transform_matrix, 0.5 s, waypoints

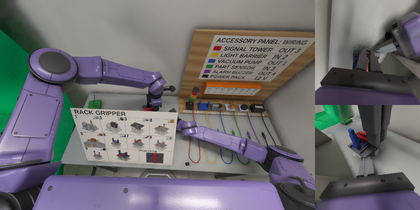R 453 15 870, 47 77 -42, 85 -52 0, 0. L 492 19 924, 0 -1 -100, -99 -16 0, 12. Base. Head 1 58. Camera 119 2 1538, 54 1 -84, 3 -100 0
right matrix: 0.218 0.854 0.473 0.453 0.360 -0.521 0.774 0.015 0.907 0.002 -0.421 0.870; gripper: 0.000
left matrix: 0.165 -0.986 -0.004 0.492 -0.986 -0.165 -0.005 0.019 0.005 0.004 -1.000 0.924; gripper: 0.012
base: 0.000 0.000 0.000
head: 0.026 1.004

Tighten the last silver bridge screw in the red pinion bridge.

right matrix: 0.224 0.854 0.469 0.454 0.374 -0.520 0.768 0.014 0.900 0.004 -0.436 0.867
left matrix: 0.866 -0.500 -0.003 0.500 -0.500 -0.866 -0.002 0.025 -0.001 0.003 -1.000 0.924; gripper: 0.000
